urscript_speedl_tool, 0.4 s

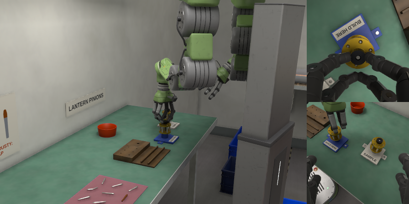R 262 391 1641, -73 68 -11, -22 -8 97, 126, tips 18 -74 147, 18 74 147, -18 74 147, -18 -74 147. L 57 512 1520, 0 100 -1, -82 -1 -57, 17, tips 20 16 145, 18 -16 146, -18 -4 146, -18 5 146. Base. Camera 1407, 1 27 96, 100 -2 0

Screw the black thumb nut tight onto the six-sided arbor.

speedl(in_tool([0.000, 0.000, 0.000, 0.00, 0.00, 0.00]), a=5) # right
rq_move(0) # right
set_thumb([0.000, 0.000, 0.000]) # right
set_index([0.000, 0.000, 0.000]) # right
set_middle([0.000, 0.000, 0.000]) # right
set_ring([0.000, 0.000, 0.000]) # right
speedl(in_tool([0.002, -0.005, 0.000, 0.01, 0.00, 0.30]), a=5) # left
rq_move(251) # left
set_thumb([0.000, 0.000, 0.000]) # left
set_index([0.000, 0.000, 0.000]) # left
set_middle([0.000, 0.000, 0.000]) # left
set_ring([0.000, 0.000, 0.000]) # left
set_base([0.000, 0.000, 0.000])
